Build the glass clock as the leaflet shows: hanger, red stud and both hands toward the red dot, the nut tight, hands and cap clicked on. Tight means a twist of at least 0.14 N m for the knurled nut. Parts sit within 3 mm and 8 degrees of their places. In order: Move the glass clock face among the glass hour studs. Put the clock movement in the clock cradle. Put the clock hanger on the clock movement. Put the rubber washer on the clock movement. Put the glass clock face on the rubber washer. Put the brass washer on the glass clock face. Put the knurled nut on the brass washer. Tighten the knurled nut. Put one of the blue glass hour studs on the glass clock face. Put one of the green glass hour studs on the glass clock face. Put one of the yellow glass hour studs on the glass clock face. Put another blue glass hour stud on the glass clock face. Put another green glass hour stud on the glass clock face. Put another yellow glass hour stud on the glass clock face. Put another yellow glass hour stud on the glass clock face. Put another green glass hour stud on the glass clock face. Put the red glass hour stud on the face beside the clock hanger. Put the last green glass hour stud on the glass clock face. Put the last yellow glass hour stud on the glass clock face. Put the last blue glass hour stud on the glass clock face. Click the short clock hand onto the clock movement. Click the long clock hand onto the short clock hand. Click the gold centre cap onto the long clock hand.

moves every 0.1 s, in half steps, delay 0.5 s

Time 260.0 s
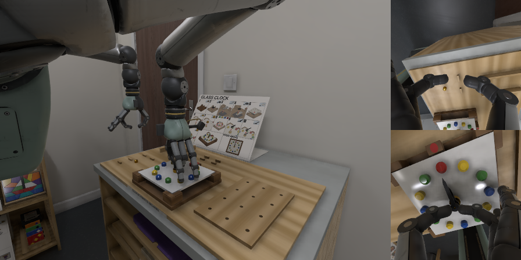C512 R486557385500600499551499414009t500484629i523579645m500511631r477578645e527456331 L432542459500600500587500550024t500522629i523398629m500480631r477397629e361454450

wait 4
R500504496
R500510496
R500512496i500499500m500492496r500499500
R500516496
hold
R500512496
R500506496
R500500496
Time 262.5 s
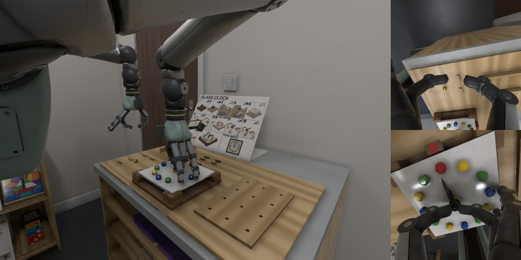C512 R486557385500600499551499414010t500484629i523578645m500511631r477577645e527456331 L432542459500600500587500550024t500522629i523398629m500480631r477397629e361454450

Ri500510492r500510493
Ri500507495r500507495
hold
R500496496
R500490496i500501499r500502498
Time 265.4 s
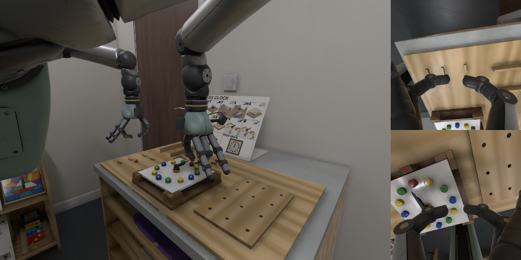C512 R509548367500600500551500414024t500478629i523603629m500520631r477601631e537451303 L438554436499600501581500558017t500519628i523401632m500485630r477401632e372457452

R597490424 L498506499r500498498
R593490426e493512438
R587492430
R565496448
R542498465 Li500495496
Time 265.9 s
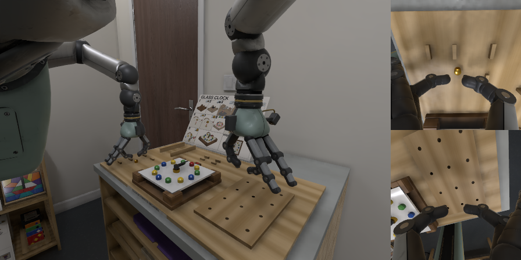C512 R534545348499600500551500414024t500478629i523603629m500520631r477601631e538452275 L441566425499600501577500564018t500519629i523404634m500483630r477399631e381463453

R522498484
L497498501
Li500496496
Li500497497
R496498498 Li500497497
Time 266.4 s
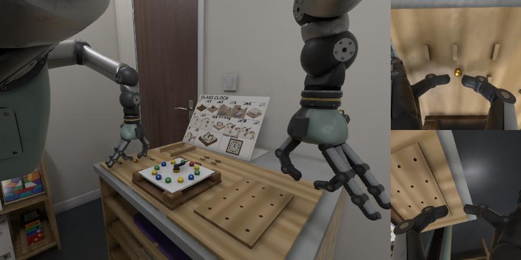C512 R557543331499600500551500414024t500478629i523603629m500520631r477601631e537456262 L441566425500600501577500564018t500518629i523405635m500483630r477399631e381463454

hold
hold
L497500501
hold
hold
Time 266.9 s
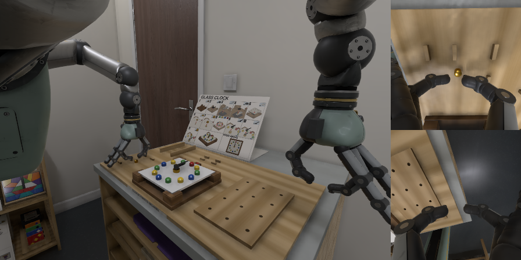C512 R559543330500600500551500414024t500478629i523603629m500520631r477601631e537456262 L441566426500600501577500564018t500518629i523401632m500483630r477399631e381463454

hold
L499508502
L498518504499500502500e511504501
L499516502
R498498499 L498508499
L498502499
hold
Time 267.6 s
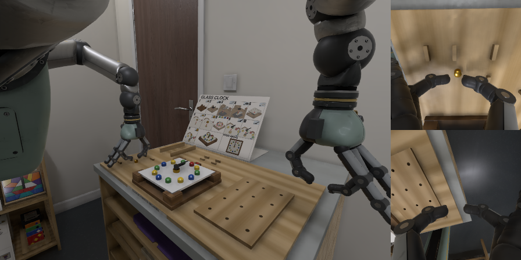C512 R559543330500600500551500414024t500478629i523603629m500520631r477601631e537456261 L441567426500600501577500564018t500518629i523401632m500483630r477399631e381463454

hold
Lt500496499m500503500r500498498
Lt500495499m500505500
Lt500495500m500505500
Lt500496500m500505500r500498498
Lt500501499m500501499
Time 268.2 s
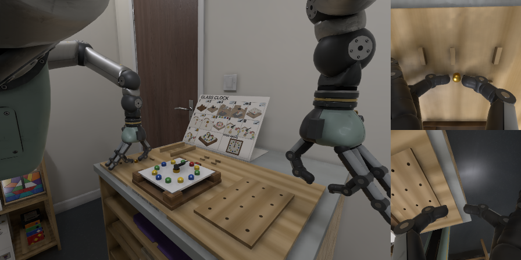C512 R559543330500600500551500414024t500478629i523603629m500520631r477601631e537456261 L441570426499600500577501564018t500518629i523401632m500483630r477399631e383464454

Lt500500498i500499499m500504497r500500499
Lt500499498i500502502m500505497r500503502
Lt500497499i500504504r500505504
Lt500497499i500505504r500504503
Lr500502502
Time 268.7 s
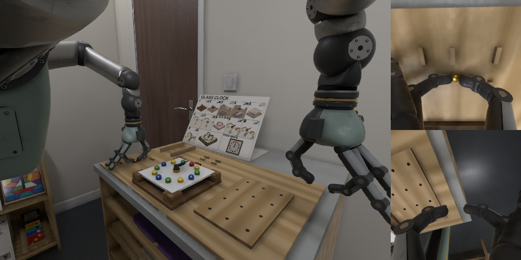C512 R559543330500600500551500414024t500478629i523603629m500520631r477601631e537456261 L441569426499600500577501564010t500515629i523401632m500487631r477400631e383464454

Li500503502r500502501
Lm500504499r500502501
Lt500497499
L501490498i500504502r500506504
L502468496
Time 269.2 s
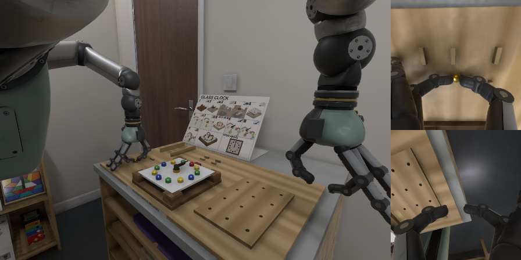C512 R559543330500600500551500414024t500478629i523603629m500520631r477601631e537456261 L441569426499600500577501564008t500515628i523406636m500489630r477407637e383464454

L519444480i500505503m500504498r500505503
L546430454500498500500t500496498i500506504
L574432430500496500500i500506503r500502501e585454469
L589448417500494500500i500504502r500503501e608462460
L595466409500494500500e618476452
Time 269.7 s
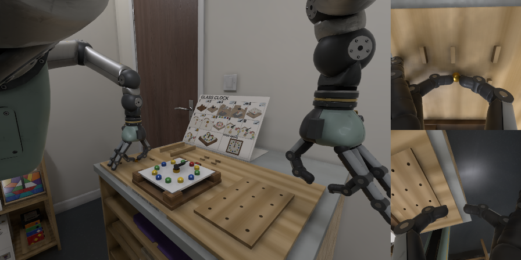C512 R559543330500600499551500414024t500478629i523603629m500520631r477601631e537456261 L442565426499600500577501564008t500514629i523411639m500489630r477412640e382462453

L600476405500494500500i500501501r500503501e623486443
L595486409500494500500e615498437
L595492409501494498500e607500431
L576502424499496497500
L549512451499498497500
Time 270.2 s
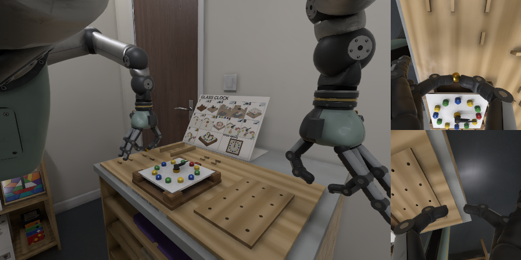C512 R559543330500600500551500414024t500478629i523603629m500520631r477601631e537456261 L462551408499600500574500567008t500514629i523417643m500489630r477416642e405452445

L526512475
L506506492
hold
hold
R498498499 L498498499
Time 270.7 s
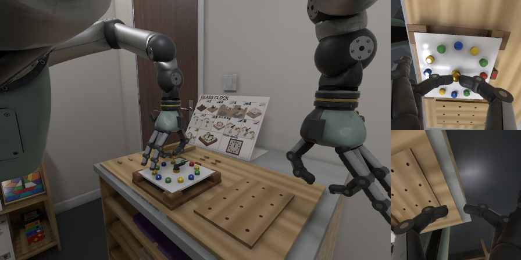C512 R559544329500600500551500414024t500478629i523603629m500520631r477601631e537456261 L484551386499600501571500571008t500514629i523418643m500489630r477418643e430453429

L498500499
L497504501
L496506503
L496506503
hold
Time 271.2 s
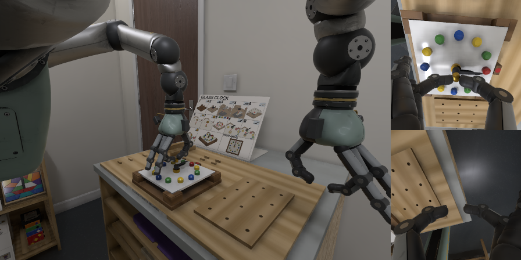C512 R559543330500600500551500414024t500478629i523603629m500520631r477601631e537456261 L486552385500600501571500571008t500514629i523418643m500489630r477418643e431453428

L496502500
L496502500
L497504501
hold
L497498501
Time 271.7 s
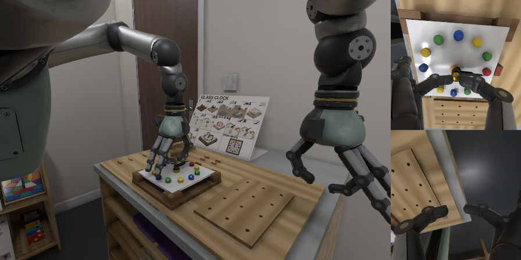C512 R559543330500600500551500414024t500478629i523603629m500520631r477601631e537456262 L486553386500600501571500570008t500514629i523418643m500489630r477418643e432454428

hold
hold
hold
hold
hold
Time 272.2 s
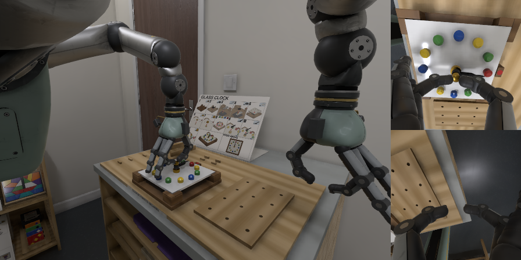C512 R559543330500600500551500414024t500478629i523603629m500520631r477601631e537456262 L486554386500600501571500570008t500514629i523418643m500488630r477418643e432455428

L497502501
L497508501t500495497i500499499m500508497
L496510500t500493496i500500499m500511495r500501501
L496510500i500501500r500503502
Li500503502
Li500504502r500503501
L496504500r500502501
L496500500
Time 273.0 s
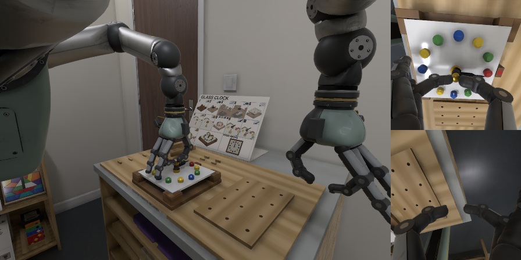C512 R559543330500600500551500414024t500478629i523603629m500520631r477601631e537456262 L486555386500600501571499571008t500514628i523418643m500488630r477418643e432455428

L496496500
L496494500
hold
hold
hold
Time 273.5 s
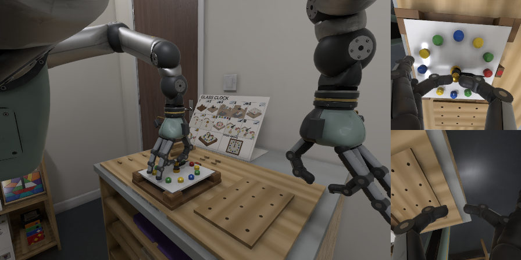C512 R559543330500600500551500414024t500478629i523603629m500520631r477601631e537456262 L486554386500600501571500570008t500513628i523422645m500488630r477421645e432455428

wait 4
L496504500m500512493r500501500
L496510500
L496512500
L496514500
hold
hold
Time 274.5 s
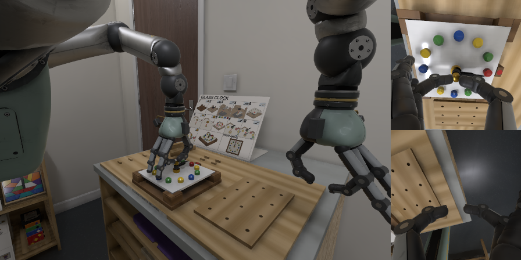C512 R559543330500600500551500414024t500478629i523603629m500520631r477601631e537456262 L486554386500600501571500570007t500514629i523422645m500489631r477422645e432455428

L495504502
L495498502
L495494502
L496492500
L496492500
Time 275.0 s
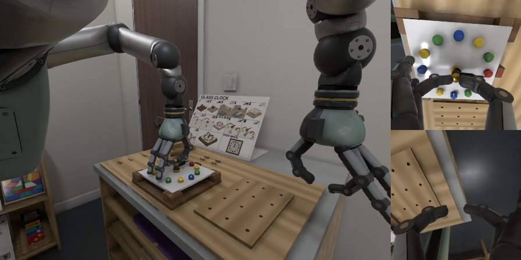C512 R559543330500600500551500414024t500478629i523603629m500520631r477601631e537456262 L486555386500600501571499571008t500514627i523422645m500488630r477423645e432456429

hold
hold
hold
L496498500
hold
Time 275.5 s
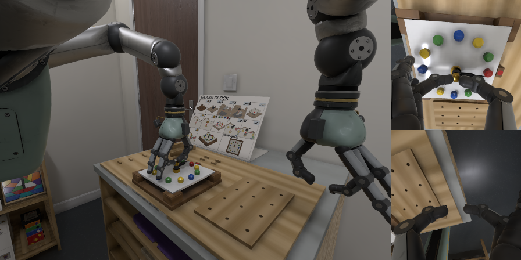C512 R559543330500600500551500414024t500478629i523603629m500520631r477601631e537456262 L486554386500600501571500570007t500514629i523422645m500489631r477423645e432455428

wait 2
Lt500495497m500508495
Lt500499499m500501499
Lt500501500m500499500
hold
Lt500502500m500499500
L498500499t500502500m500498500
Lt500505500i500493497m500495500r500493497
Lt500507500i500485491m500492499r500484491
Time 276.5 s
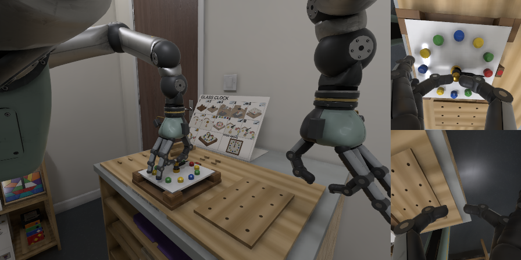C512 R559543330500600500551500414024t500478629i523603629m500520631r477601631e537456262 L485554386500600501571500570008t500514629i523422645m500488631r477423645e432455429

Lt500505500i500482489r500483491
Li500485490r500485490
Li500489492m500499500r500489492
Lr500493494
L497494501i500496497
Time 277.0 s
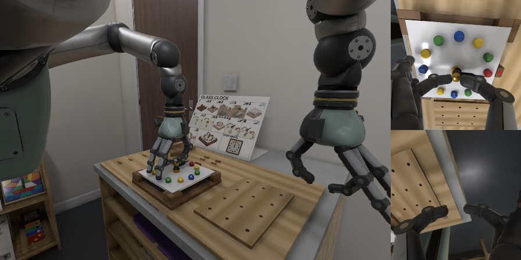C512 R559543330500600500551500414024t500478629i523603629m500520631r477601631e537456262 L485554386500600501571500571015t500517629i523418644m500485631r477419644e432455429

L497486501r500499499
L497480501i500499499r500496496
L497478501r500496496
L497480501
Lr500497498
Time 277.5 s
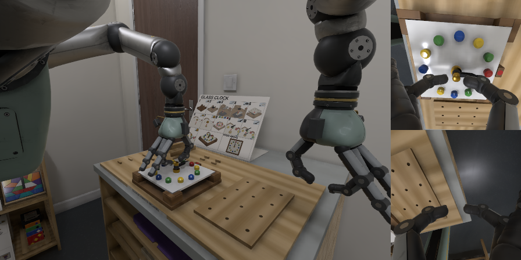C512 R559543330500600500551500414024t500478629i523603629m500520631r477601631e537456262 L485554386500600501571500570024t500521629i523399631m500480631r477399631e432455429

hold
Lr500497497
hold
L494494504
L486482515
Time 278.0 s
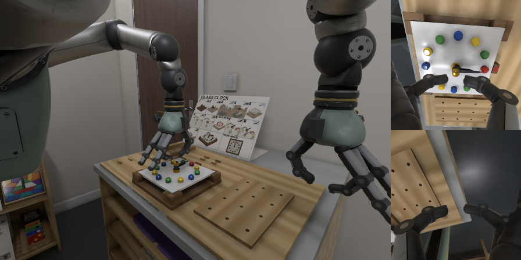C512 R559543330500600500551500414024t500478629i523603629m500520631r477601631e537456262 L485549386500600501571500570024t500522629i523398630m500480631r477400632e430453428

L475466532
L460448553e440450521
L447434570e419436524
L441430578e409450530
L436438582e406468531
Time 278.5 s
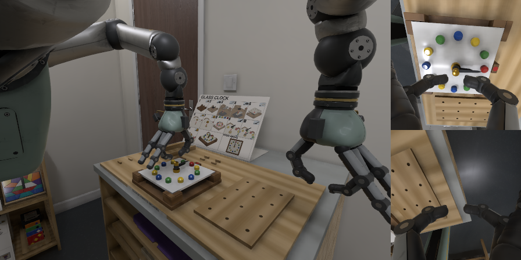C512 R559543330500600500551500414024t500478629i523603629m500520631r477601631e537456262 L485549386500600501571500570024t500522629i523398629m500480631r477397629e429452429

L437450585e408464518
L442462578e417466509
L456478556e444484510
L469492536e469498509
L485498517
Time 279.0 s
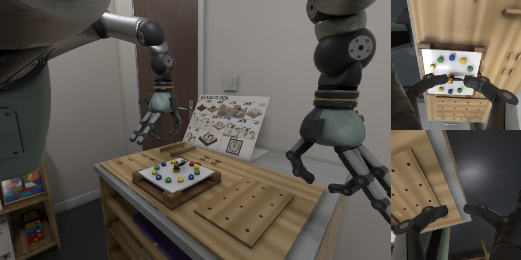C512 R559543330500600500551500414024t500478629i523603629m500520631r477601631e537456262 L473534403500600500571499571024t500522629i523398629m500480631r477397629e407439437

hold
hold
hold
hold
hold
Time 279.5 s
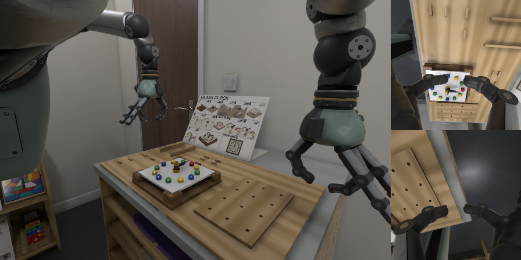C512 R559543330500600500551500414024t500478629i523603629m500520631r477601631e537456261 L461527419500600500571500571024t500522629i523398629m500480631r477397629e392435440

hold
hold
hold
hold
hold
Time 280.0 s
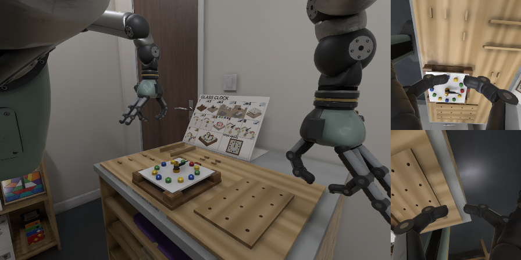C512 R559543330500600500551500414024t500478629i523603629m500520631r477601631e537456261 L461527419500600500571500571024t500522629i523398629m500480631r477397629e392435439

hold
hold
hold
hold
hold
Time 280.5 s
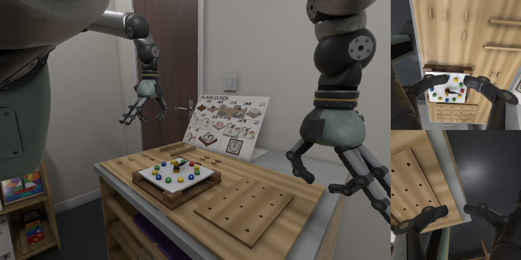C512 R559543330500600500551500414024t500478629i523603629m500520631r477601631e537456261 L461527419500600500571500571024t500522629i523398629m500480631r477397629e392435439

done
